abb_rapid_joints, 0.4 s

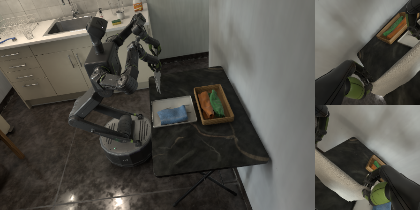R joints 110 45 -78 130 81 -94 78, 388 -120 218, 0 0 -100, 100 10 0, 2, tips 16 40 123, 24 57 125, 6 57 125, -10 43 56, -22 42 51. L joints 113 40 -81 127 82 -92 81, 391 88 221, 0 0 -100, -99 13 0, 0, tips 16 -41 123, 24 -56 125, 6 -55 125, -10 -43 56, -22 -42 51. Torso joints 255. Base. Camera 527 -1379 1029, -10 74 -66, 99 0 -15
T_ROB_R: MoveAbsJ [110.0,45.3,-77.9,130.1,81.2,-94.2,78.5], vmax, fine, tool0;
T_ROB_R: g_MoveTo 2.2;
T_ROB_R: Set_thumb [16.5,40.0,122.8];
T_ROB_R: Set_index [23.9,57.3,125.0];
T_ROB_R: Set_middle [6.1,57.2,124.8];
T_ROB_R: Set_ring [-10.1,43.4,55.8];
T_ROB_R: Set_little [-21.8,41.5,51.1];
T_ROB_L: MoveAbsJ [113.2,39.6,-81.5,127.4,81.7,-91.8,80.5], vmax, fine, tool0;
T_ROB_L: g_MoveTo 0.0;
T_ROB_L: Set_thumb [16.1,-41.3,123.1];
T_ROB_L: Set_index [23.8,-55.9,125.3];
T_ROB_L: Set_middle [6.1,-54.8,124.5];
T_ROB_L: Set_ring [-10.0,-43.2,55.8];
T_ROB_L: Set_little [-21.8,-41.8,51.0];
Set_torso [254.6];
Set_base [0.0,0.0,0.0];

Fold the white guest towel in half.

T_ROB_R: MoveAbsJ [108.6,45.9,-80.8,132.1,78.0,-92.1,80.0], vmax, fine, tool0;
T_ROB_R: g_MoveTo 0.0;
T_ROB_R: Set_thumb [16.4,51.1,118.7];
T_ROB_R: Set_index [22.5,49.8,122.2];
T_ROB_R: Set_middle [6.3,51.6,122.5];
T_ROB_R: Set_ring [-10.4,43.0,55.6];
T_ROB_R: Set_little [-21.4,41.5,51.2];
T_ROB_L: MoveAbsJ [110.8,40.0,-83.3,129.3,78.4,-90.5,82.0], vmax, fine, tool0;
T_ROB_L: Set_thumb [16.3,-52.6,118.9];
T_ROB_L: Set_index [21.8,-48.5,122.3];
T_ROB_L: Set_middle [5.5,-49.5,122.2];
T_ROB_L: Set_ring [-10.4,-42.8,55.8];
T_ROB_L: Set_little [-21.4,-41.8,51.0];
